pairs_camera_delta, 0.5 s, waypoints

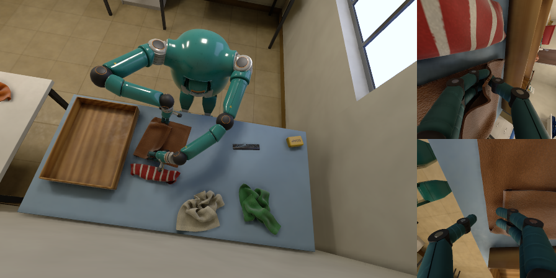R -243 -133 1150, -18 21 96, -32 91 -26, 34, tips 0 -26 145, 12 25 147, -12 25 147. L -333 98 1096, -81 0 59, -52 -48 -71, 0, tips 0 6 146, 12 -3 146, -12 -5 147. Base. Camera 1117, 10 -37 -92

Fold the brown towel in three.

R: position x=-23 y=-14 z=-51 rotation rx=-6.7 ry=+9.8 rz=+14.7 grip=+18 thumb thumb_x=+0 thumb_y=-9 thumb_z=+0 index index_x=+0 index_y=+9 index_z=+0 middle middle_x=+0 middle_y=+9 middle_z=+0 | L: position x=-1 y=-6 z=-7 rotation rx=+2.3 ry=-7.6 rz=+3.6 grip=+1 thumb thumb_x=+0 thumb_y=-27 thumb_z=-17 index index_x=+0 index_y=+19 index_z=-11 middle middle_x=+0 middle_y=+21 middle_z=-12 | base forward=+0 left=+0 turn_left=+0.0
